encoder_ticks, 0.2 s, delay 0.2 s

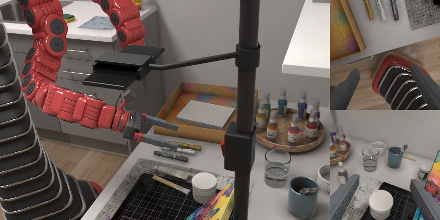R joints 64 6 25 20 102 -19 120, 340 -705 235, 83 -40 -38, -44 -90 0, 80. L joints -54 34 -8 -8 4 -23 -169, 359 -369 199, 0 0 -100, -85 -53 0, 80. Torso joints 796. Camera -5 -1522 849, 32 80 -51, 91 -41 -7
2781,2120,2333,2270,3213,1831,3414,80,1433,2438,1953,1951,2090,1789,127,80,796

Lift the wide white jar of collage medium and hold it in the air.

2781,2120,2331,2269,3209,1831,3413,80,1430,2455,1954,1942,2105,1785,121,80,770
